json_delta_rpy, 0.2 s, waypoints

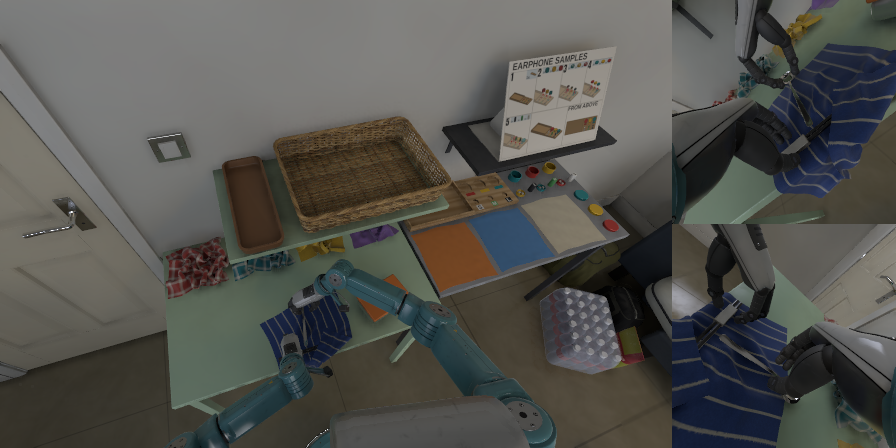R 545 18 47, 0 0 -100, 16 99 0, 23, tips 15 28 125, 21 65 126, 4 66 125. L 430 87 21, 2 0 -100, -100 -1 -2, 27, tips 15 -27 124, 21 -67 125, 4 -70 125. Base. Camera 156 110 1095, 53 -23 -81, -32 -95 6

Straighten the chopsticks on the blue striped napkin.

{"right": {"position": {"x": 0.0, "y": 0.1, "z": 0.0}, "thumb": {"thumb_x": 0.2, "thumb_y": 0.4, "thumb_z": 0.3}, "index": {"index_x": 0.0, "index_y": -0.6, "index_z": 0.1}, "middle": {"middle_x": 0.0, "middle_y": 0.8, "middle_z": -0.5}}, "left": {"position": {"x": 0.1, "y": -0.2, "z": -4.6}, "grip": 0.29, "thumb": {"thumb_x": 0.0, "thumb_y": 1.8, "thumb_z": 0.3}, "index": {"index_x": 0.0, "index_y": -1.1, "index_z": 0.5}, "middle": {"middle_x": 0.0, "middle_y": 1.5, "middle_z": 0.3}}}
